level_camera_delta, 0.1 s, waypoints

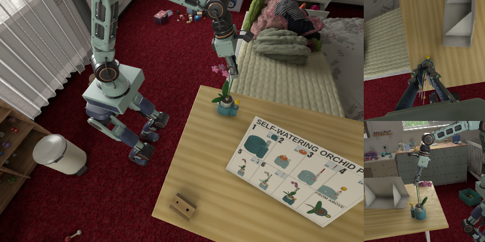R 191 572 550, 35 93 -10, -27 -1 -96, 11. Base. Camera 852, -4 87 49, 100 5 0

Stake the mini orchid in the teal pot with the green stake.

R500519500501500501489 B500500500
